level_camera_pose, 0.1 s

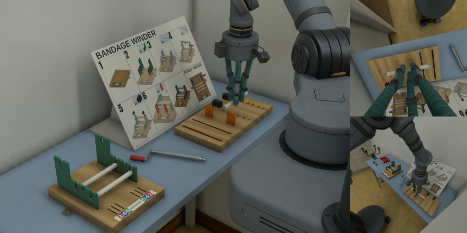R 181 652 1260, 1 100 1, -14 1 -99, 19. Base. Camera 766, 0 49 87, 100 0 0
R545663565501600501486501401019 B500500500

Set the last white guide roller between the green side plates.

R535663555501600500486500401000
